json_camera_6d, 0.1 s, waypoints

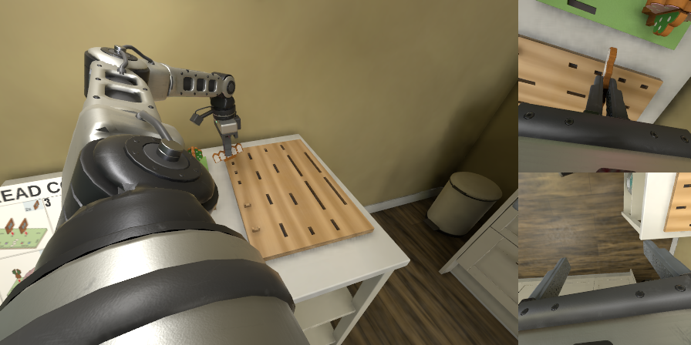R 305 62 196, 0 78 63, -44 -57 70, 110. L -101 -69 746, 0 79 62, -35 -58 74, 7. Base. Head 64 39. Camera 519, 0 -78 -63
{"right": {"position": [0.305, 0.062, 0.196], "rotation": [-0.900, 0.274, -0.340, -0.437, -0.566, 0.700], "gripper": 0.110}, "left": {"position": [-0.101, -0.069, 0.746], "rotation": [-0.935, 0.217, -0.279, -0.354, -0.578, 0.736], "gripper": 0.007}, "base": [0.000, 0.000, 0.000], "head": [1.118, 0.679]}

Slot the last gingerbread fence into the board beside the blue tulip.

{"right": {"position": [0.305, 0.062, 0.196], "rotation": [-0.900, 0.274, -0.340, -0.437, -0.565, 0.700], "gripper": 0.110}, "left": {"position": [-0.112, -0.060, 0.737], "rotation": [-0.832, 0.312, -0.459, -0.555, -0.494, 0.669], "gripper": 0.000}, "base": [0.000, 0.000, 0.000], "head": [1.112, 0.679]}
